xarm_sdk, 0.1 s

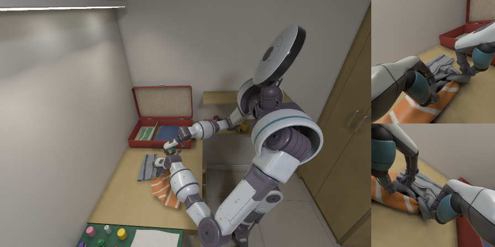R 585 -250 63, 8 0 -100, 100 -1 8, 0, tips 20 50 153, 26 62 154, 6 59 154. L 605 -116 71, -1 -30 -95, -96 27 -7, 32, tips 22 -31 153, 30 -85 155, 6 -84 154. Base. Camera 326 744 1056, 9 -82 -56, -100 -8 -6
right.set_servo_cartesian([585.4, -250.2, 63.2, 175.6, 0.2, 89.2])
right.set_gripper_position(0)
right.move_thumb(19.8, 49.6, 152.5)
right.move_index(26.1, 61.8, 154.3)
right.move_middle(5.6, 58.9, 153.5)
left.set_servo_cartesian([605.4, -116.3, 70.7, -175.7, -17.2, -106.7])
left.set_gripper_position(232)
left.move_thumb(21.6, -31.4, 153.3)
left.move_index(29.7, -84.5, 154.9)
left.move_middle(5.9, -84.0, 154.2)
base.move(0.0, 0.0, 0.0)

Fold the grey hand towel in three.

right.set_servo_cartesian([585.1, -250.6, 62.7, 175.6, 0.1, 89.1])
right.move_thumb(24.6, 76.1, 141.8)
right.move_index(29.0, 42.7, 146.1)
right.move_middle(6.6, 51.5, 149.3)
left.set_servo_cartesian([605.4, -116.3, 58.7, -175.6, -17.2, -106.7])
left.set_gripper_position(233)
left.move_thumb(21.6, -31.1, 152.9)
left.move_index(29.7, -84.5, 155.0)
left.move_middle(5.9, -84.0, 154.3)
base.move(0.0, 0.1, 0.0)
